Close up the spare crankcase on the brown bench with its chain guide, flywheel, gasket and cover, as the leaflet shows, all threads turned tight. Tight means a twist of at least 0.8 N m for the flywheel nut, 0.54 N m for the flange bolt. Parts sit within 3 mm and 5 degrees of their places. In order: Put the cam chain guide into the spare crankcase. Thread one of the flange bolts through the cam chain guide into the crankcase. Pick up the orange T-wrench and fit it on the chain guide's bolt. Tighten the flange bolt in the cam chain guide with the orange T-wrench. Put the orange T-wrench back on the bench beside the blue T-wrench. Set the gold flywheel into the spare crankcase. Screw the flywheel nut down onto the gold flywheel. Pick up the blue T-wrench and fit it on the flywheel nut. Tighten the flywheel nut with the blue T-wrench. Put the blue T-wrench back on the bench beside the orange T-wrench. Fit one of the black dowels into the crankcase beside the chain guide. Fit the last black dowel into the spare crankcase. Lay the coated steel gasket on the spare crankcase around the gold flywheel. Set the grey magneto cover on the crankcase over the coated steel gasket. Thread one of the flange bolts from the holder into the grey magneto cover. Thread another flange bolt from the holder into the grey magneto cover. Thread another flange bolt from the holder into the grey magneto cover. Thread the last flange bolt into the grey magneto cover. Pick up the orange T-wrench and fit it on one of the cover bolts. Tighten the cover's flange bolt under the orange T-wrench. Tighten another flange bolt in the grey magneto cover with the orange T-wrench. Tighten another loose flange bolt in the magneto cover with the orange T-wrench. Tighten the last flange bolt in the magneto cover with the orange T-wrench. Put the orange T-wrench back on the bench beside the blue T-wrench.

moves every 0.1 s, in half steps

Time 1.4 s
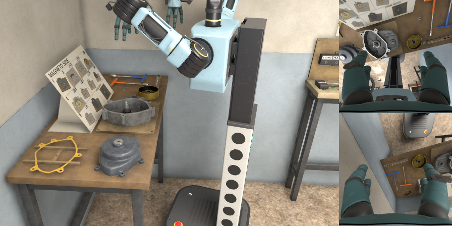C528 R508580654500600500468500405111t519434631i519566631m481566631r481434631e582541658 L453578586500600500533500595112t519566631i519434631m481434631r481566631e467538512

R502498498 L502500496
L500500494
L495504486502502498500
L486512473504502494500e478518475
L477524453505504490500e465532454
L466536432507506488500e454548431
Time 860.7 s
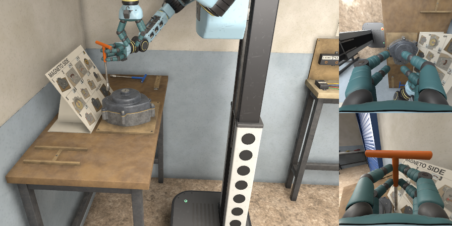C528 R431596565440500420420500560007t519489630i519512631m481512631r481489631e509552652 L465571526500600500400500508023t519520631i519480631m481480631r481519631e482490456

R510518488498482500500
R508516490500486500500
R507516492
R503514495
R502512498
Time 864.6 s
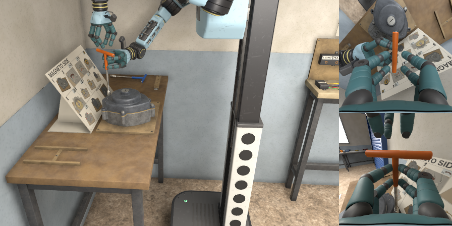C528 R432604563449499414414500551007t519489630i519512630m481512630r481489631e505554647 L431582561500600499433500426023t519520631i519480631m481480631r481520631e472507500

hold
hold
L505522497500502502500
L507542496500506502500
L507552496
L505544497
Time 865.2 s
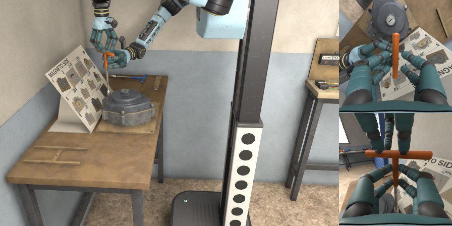C528 R432604563449499414414500551007t519489630i519512630m481512630r481489631e505554647 L432589561500600499431499428023t519520631i519480631m481480631r481520631e472509500

L503526497
hold
hold
Lt500495500i500504500m500505500r500496500
hold
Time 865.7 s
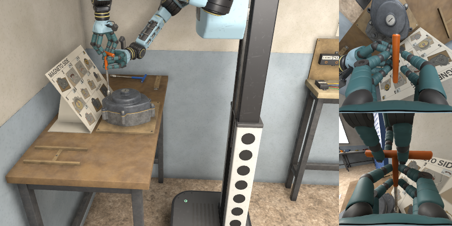C528 R432604563449499414414500551007t519489630i519512630m481512630r481489631e505554647 L432591561500600499431499428019t519517631i519482631m481482631r481518631e471511500

Lt500495500m500505500r500496500
Lt500494500i500504500m500505500r500496500
Lt500494500i500504500m500505500r500496500
Lt500500499m500502500r500496500
Lt500497499i500501500m500502499r500499500
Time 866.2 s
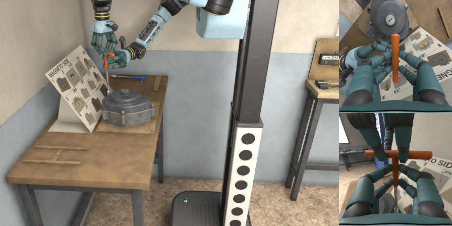C528 R432604563449499414414500551007t519489630i519512630m481512630r481489631e505554647 L432591561500600499431499428012t519514632i519486631m481486632r481514631e471511500

Lt500491496i500509496m500511495r500491496
Lt500485494i500518492m500520491r500482492
Lt500482491i500523488m500524487r500477488
Lt500483492m500524488r500478489
Li500522489
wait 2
Rt500506498i500489495m500489495r500512495
Rt500501500i500499500m500501500r500501500
Rt500498500i500502500m500502500r500498500
Rt500496500i500504500m500504500r500496500
Rt500493500i500506500m500506500r500492500
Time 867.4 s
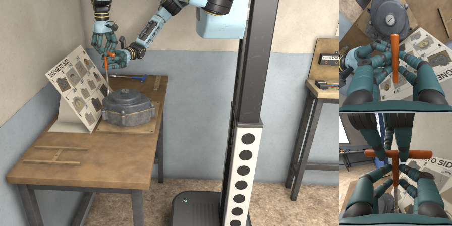C528 R432604563449499414414500551012t519486631i519514631m481515631r481486631e505554647 L432591561500600499431499428008t519511631i519487630m481488631r481512630e471511500

Rt500494500i500506500r500493499
Ri500504500m500503500
Rr500498500
hold
hold
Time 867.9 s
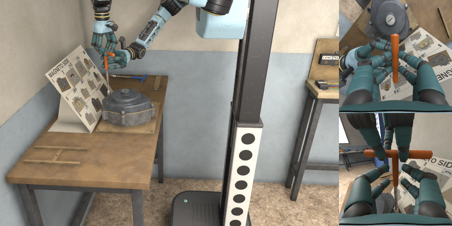C528 R432604563449499414414500551023t519480631i519520631m481519631r481480631e505554647 L432591561500600499431499428008t519511631i519487630m481488631r481512630e471511500

R501500494 L501498496500526500500
R495502489 L501498496500572500500
R489506480 L499498496500616500500
R481508471 L500498498500640500500
R481508471t500504500i500495500m500496500r500505500 L500498498500648500500
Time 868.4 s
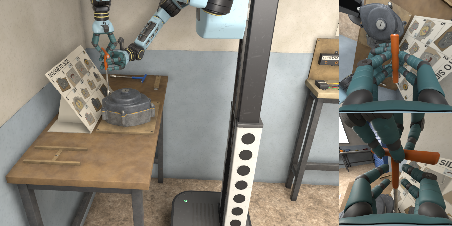C528 R430605560449499414414500551023t519480631i519520631m481519631r481480631e503556645 L431591561500600500403499474008t519511631i519487630m481488631r481512630e470513499

R489504480 L499498496500650500500
R498500490500500500500t500504500m500496500r500505500 L501500496500650500500e497514497
Rt500504500i500495500m500496500r500506500 L502498498500650500500
R504498499t500504500i500495500m500496500r500505500 L502498500500648500500
Rt500504500m500496500r500505500 L502498498500648500500
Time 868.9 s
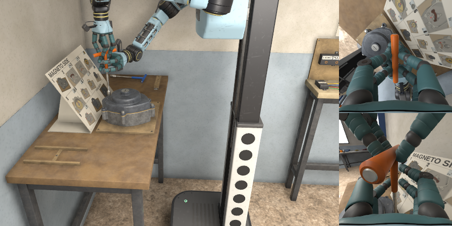C528 R428605558449499414414500551010t519486631i519513631m481514631r481487631e502557643 L431591561500600500433500574008t519511631i519487630m481488631r481512630e470516498

R502498502t500504500i500495500m500496500r500506500 L502498498500650500500
Rt500504500i500495500m500496500r500505500 L501498496502650500500t500485493
R504498499t500504500m500496500r500506500 L503498495502650500500
R504498499t500504500i500495500m500496500 L503498497502650500500
Rt500504500m500496500 L503498497500650500500
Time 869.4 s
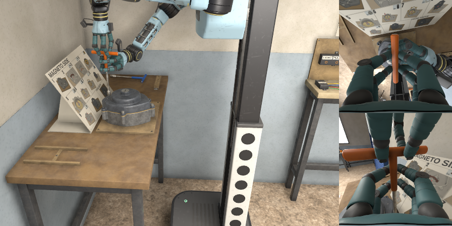C528 R429605558449499414414500551000t519492631i519507631m481509631r481494632e502557643 L430591561500600500535500594008t519511631i519487630m481488631r481512630e469519497

R504498501t500504500m500496500r500501499 L503498497500650502500
Rt500505497i500492496m500492496r500510495 L502498498500650502500e499506504
Rt500510494i500483490m500484491r500519489 L503498497502650500500
Rt500514492i500477486m500478487r500525485 L503498497500650500500
Rt500514492 L503498497500650500500
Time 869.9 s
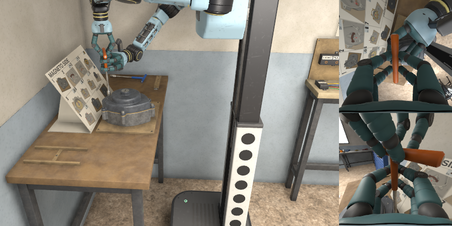C528 R429605559449499414414500551000t519494630i519505630m481505630r481495631e502557644 L431591562500600500599500511008t519511631i519487630m481488631r481512630e469521496

L503498495500650500500
L501498496500650500500
L501498496500622500500
L502498498500576500500
Lt500492497i500512495m500512495r500488495
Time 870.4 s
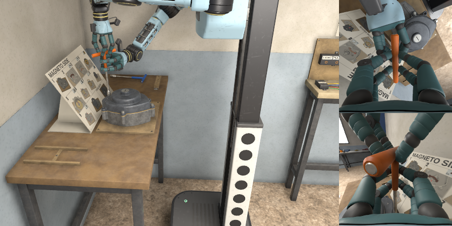C528 R429605559449499414414501551000t519495629i519504630m481506630r481495631e502557644 L430591562500600500570500428008t519511631i519487630m481488631r481512630e469523496

L503498495500510500500t500501500i500499500m500499500r500499500
Lt500502500i500498500m500498500r500502500
Lt500504500i500496500m500496500r500504500
Lt500511500i500490500m500490500r500511500
Lt500515500i500484500m500485500r500515500
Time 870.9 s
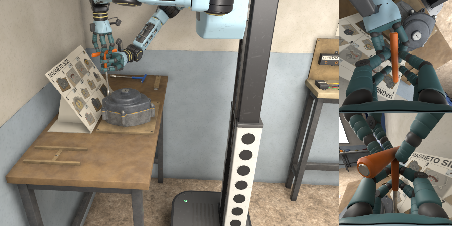C528 R429605559449499414414500551000t519495629i519504630m481506630r481495631e502556644 L430591561500600500563500423019t519517631i519481631m481483631r481517631e469523496

Li500489500m500488500r500511500
Lt500506500i500495500m500494500
Lm500498500
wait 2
L503496497
L503484497
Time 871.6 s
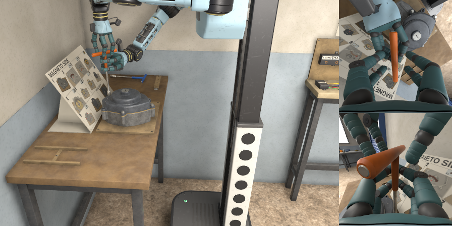C528 R429605559449499414414500551000t519494630i519504630m481506630r481495631e502556644 L430591561500600500563500423041t519528631i519471631m481472631r481528631e469523496

Rt500510495i500483490m500483491r500520489 L503464497
Rt500504498i500493496m500493496r500510495 L502458498500476500500
Rt500499500i500499499m500500499r500504498 L502466498500430500500
Ri500499499r500503498 L503482497500390500500
L503494497500368500500e503488503
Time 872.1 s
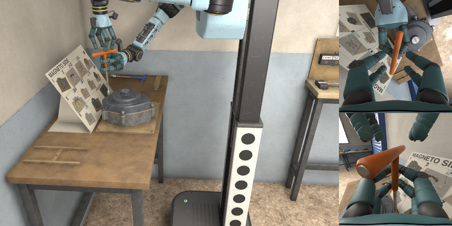C528 R429605559449499414414500551000t519493630i519506630m481508630r481495631e502556644 L430585561500600500579500439041t519528631i519471631m481472631r481528631e469519495

L503498497500360500500
L502498498500358500500
L503498497500356500500
L503498497500358502500
Rt500501501i500500501m500499501r500499501 L503498497500358502500
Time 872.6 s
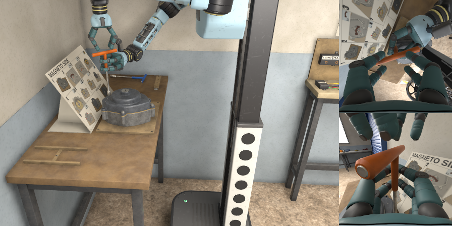C528 R429605559449499414414500551000t519492630i519506630m481508630r481495631e502556644 L431585561500600500589500545041t519528631i519471631m481472631r481528631e469517496

L503498497500358500500
Rt500502501 L503500497500358500500e504490507
Rt500501499i500497498m500498498r500503498 L503500497500358500500
Rt500508496i500486493m500488494r500514493 L502500498500358500500
Rt500513492i500478487m500480488r500522487 L503498497500356500500
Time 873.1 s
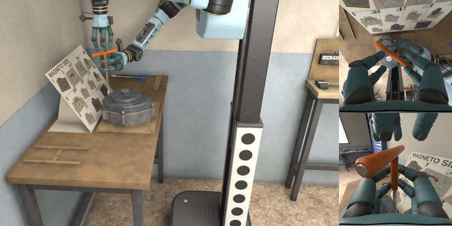C528 R429605559449499414414500551000t519493630i519506631m481507630r481495631e502556644 L430585561500600500506500600041t519528631i519471631m481472631r481528631e469515496

Rt500515492i500477486m500478487r500524486 L503498497500356500500
L503498497500358502500e504486509
L503498497500358500500
Rm500478488 L502498498500358500500
Ri500477487 L502498498500358500500
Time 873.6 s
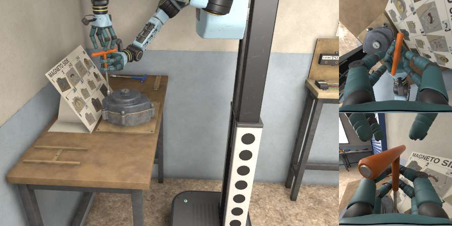C528 R429605559449499414414500551000t519495630i519505630m481506630r481496630e502556644 L431585561500600500423500563041t519528631i519471631m481472631r481528631e470512498

Rt500511495i500481490m500482491r500519490 L502498498500358500500
Rt500504498i500491495m500492496r500509495 L503498497500358500500
Rt499500500i500498499m500498499r500503499 L503500497500358500500e507486515
Rm500498499 L503498497500358500500
Rt500500499r500503498 L503498495500358500500
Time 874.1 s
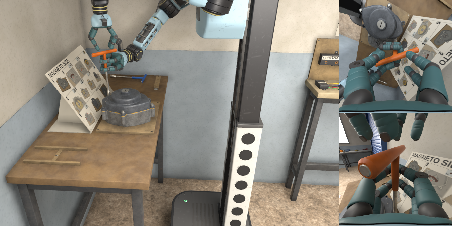C528 R429605559449499414414500551000t518493630i519506631m481508630r481495631e502556644 L430585561500600500411500455041t519528631i519471631m481472631r481528631e472508500

Rt500501499r500503498 L503498497500356500500e504498507
L503498497500356500500
L502498498500358500500
L501498496500358500500
L501498496500382500500
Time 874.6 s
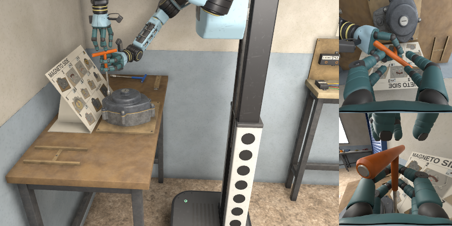C528 R429605559449499414414500551000t518492630i519506631m481508630r481494631e502556644 L430585561500600499494499400041t519528631i519471631m481472631r481528631e473507501

L503498497500426500500
hold
hold
hold
hold
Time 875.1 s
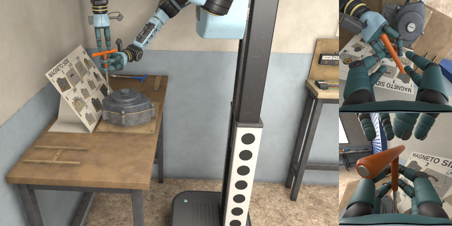C528 R429605559449499414414500551000t518492630i519506631m481508630r481494631e502556644 L430585561500600499526499404041t519528631i519471631m481472631r481528631e473506502

L506510499500494500500
L506520501500488500500
Ri500496498 L507526503
L506526501
Rt500502500 L504524499502498502500
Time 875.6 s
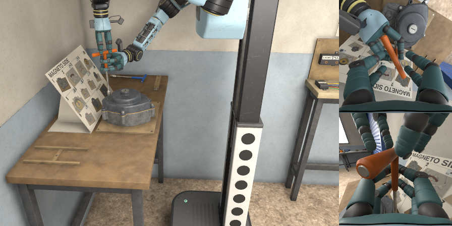C528 R429605559449499414414500551000t518492630i519505630m481508630r481494631e502556644 L431589562501600499531499405041t519528631i519471631m481472631r481528631e473508503

L503518497t500495500i500505500m500505500r500495500
Ri500497499
L503504495500500500500t500495500m500505500
L503500497t500495500i500505500m500505500r500496500
Lt500495500m500505500r500496500
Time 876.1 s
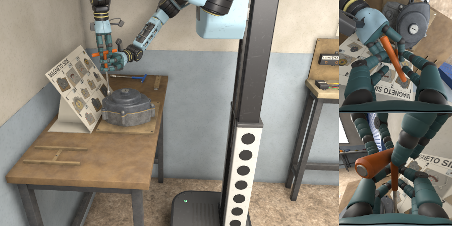C528 R429605559449499414414500551000t518492631i519506631m481508630r481494631e502556644 L431591562500600500532500405029t519521631i519477631m481478631r481523631e473509503

Rt500502499 Lt500495500i500499500m500505500r500495500
Lt500495500i500499500m500505500r500501500
Lt500495500m500505500
Lt500495500m500505500
Lt500495500m500505500
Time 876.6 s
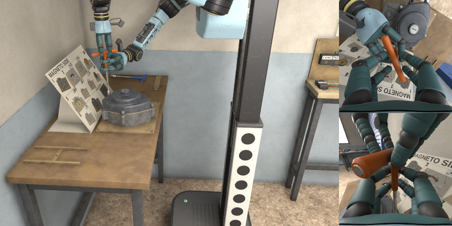C528 R429605559449499414414500551000t518493630i519506631m481508630r481494631e502556644 L431591562500600500532500405021t519514631i519476631m481485631r481523631e473509503

Lt500495500m500505500
Lt500495500m500505500
Lt500495500m500505500
Lt500495500m500505500
Lt500496500m500505500
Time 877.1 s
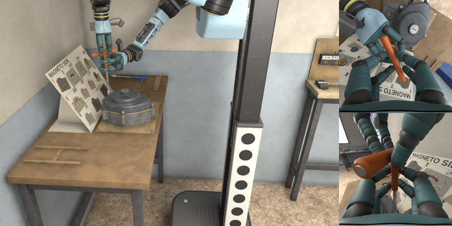C528 R429605559449499414414500551000t518493630i519506631m481508630r481494631e502556644 L431591562500600500532500405015t519507631i519476631m481491631r481524631e473509503

Lt500498499i500504499m500504498r500496499
Lt500493496i500514496m500512494r500487496
Lt500487492i500523491m500520488r500478492
L502498498500508500500t500485491i500524490m500522487r500477491
L502498498500546500500i500523491
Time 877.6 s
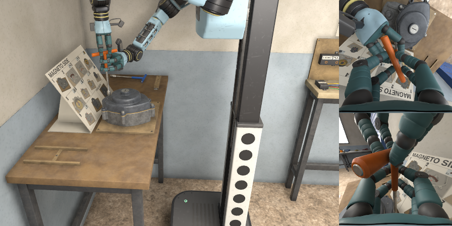C528 R429605559449499414414501551000t518493630i519506631m481508630r481494631e502556644 L431591562500600500529499404010t519505630i519479630m481493630r481520630e473509503

L503498497500590500500t500486493i500522492
L503498495500624500500r500480492e488528484
L503496495500638500500
L501498494500642500500
L501498496500642500500
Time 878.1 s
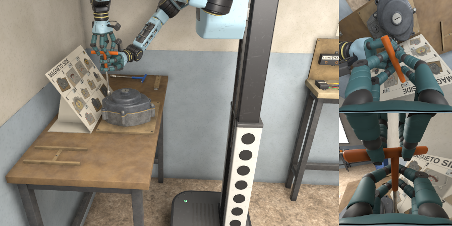C528 R429605559449499414414500551000t518493630i519506631m481508630r481494631e502556644 L431591562500600499443500418010t519506630i519480630m481493630r481520630e471513501

L501498496500642500500
L502498498500642500500
L502498498502642500500
L503498497502642500500
L503498495502642502500
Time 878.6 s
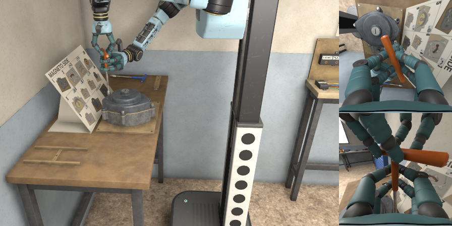C528 R429605559449499414414500551000t518493630i519506631m481508630r481494631e502556644 L431592562501600500400501508010t519506630i519480630m481493630r481520630e470516499

L503498497500642502500
Rr500504498 L503498497500642502500
L503498497500642500500
L502496498502644500500
L502498498502644500500
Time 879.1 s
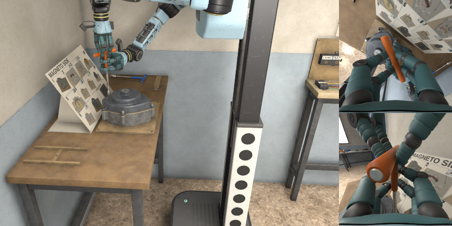C528 R429605559449499414414500551000t518493630i519506631m481508630r481495630e502556644 L431592562500600500457500591010t519506630i519480630m481493630r481520630e469519497

L503498497502642500500
L503498497500642502500
L503496497500642502500
L503498497500642500500
L503498497500642500500
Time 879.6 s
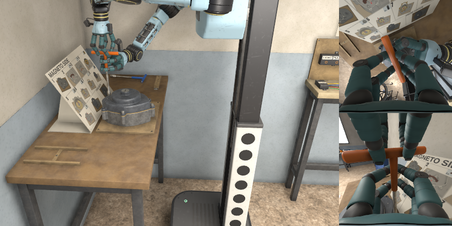C528 R429605559449499414414500551000t518493630i519506631m481508630r481494630e502556644 L431592562500600500557500582010t519506630i519480630m481493630r481520630e469521496

L503498497500642500500e500506502
L503498495502644500500
Rt500505498i500492497m500493497r500508497 L503498495500644500500
Rt500511495i500484491m500484492r500517491 L502498498500644500500
Rt500515492i500477486m500478487r500524486 L502498498500642500500
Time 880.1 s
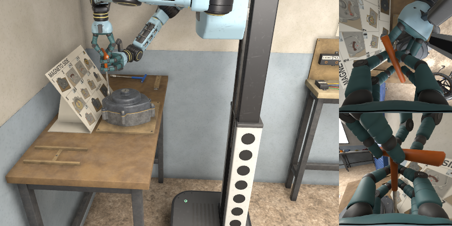C528 R429605559449499414414500551000t518494630i519504630m481506630r481495630e502557644 L431592562500600500600500491010t519506630i519480630m481493630r481520630e469523496

Ri500478487 L503498497500642500500
Rm500479488 L503496497500634500500
Rt500514493 L503496495500596500500
Ri500478487m500478488 L503496495500552500500t499489495i501516494m501517491r501485495
Lt500496498i500506498m500506497r500495498
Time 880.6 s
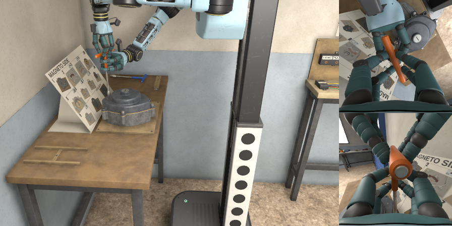C528 R429605559449499414414501551000t518494630i519504630m481506630r481496630e502557644 L431592562500600500569500428010t519506630i519480630m481493630r481520630e468524496

Lt500501500i500499500m500499500r500501500
Lt500503500i500497500m500497500r500503500
Rr500524486 Lt500505500i500496500m500496500r500505500
L502498498t500513500i500494500m500488499r500507500
Lt500511500i500494500m500490500r500505500
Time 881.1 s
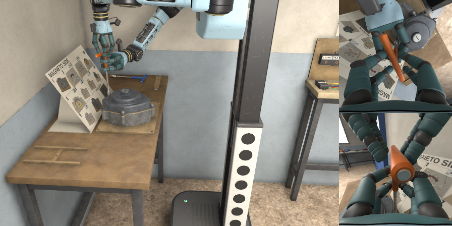C528 R429605559449499414414500551000t518494630i519504630m481506630r481496631e502557644 L431591562500600500568500427026t519515631i519473631m481485631r481526630e468524496

Li500498500r500500501
Lt499502500i500503500r500495500
L503498497i500507500r500492500
L503492497i500508500r500494500
L503474497
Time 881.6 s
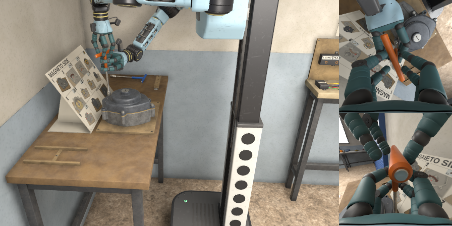C528 R429605559449499414414500551000t518494630i519504630m481506630r481496631e502557644 L431591562500600500568500427026t518520631i519478631m481480631r481521631e468524496

Rt500511495i500482490m500482490r500519489 L503458497500492500500
Rt500505498i500491496m500492496r500510495 L503460497500456500500
Rt500501500i500498499m500498499r500503498 L503474497500414500500
Rt500500499m500498499 L503490497500384500500e503486503
Rt500500499i500498498r500503498 L502496498500372500500
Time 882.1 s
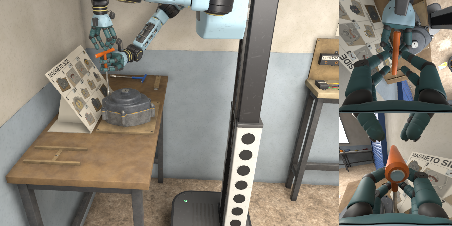C528 R429605559449499414414500551000t518492630i519505631m481507631r481495631e502557644 L431585562500600500594500467023t518519631i519480631m481480631r481520631e469520495

Rt500501499 L502498498500368500500
L503500497500366500500
L503498497500366500500
Ri500497499 L503498497500366502500
L503498495500366502500
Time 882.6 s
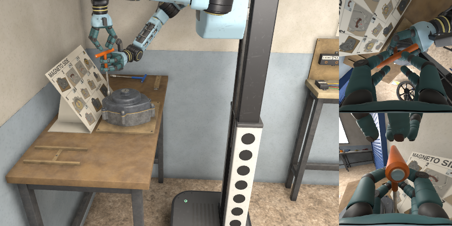C528 R429605559449499414414500551000t518492630i519506630m481507631r481494631e502556644 L431585562501600500586500552023t518519631i519480631m481480631r481520631e469518496

L503498497500366502500
L503498497500366500500
Rt500502500 L503500497500366500500e504490507
Rm500498498 L503500497500366500500
L503498497500366500500
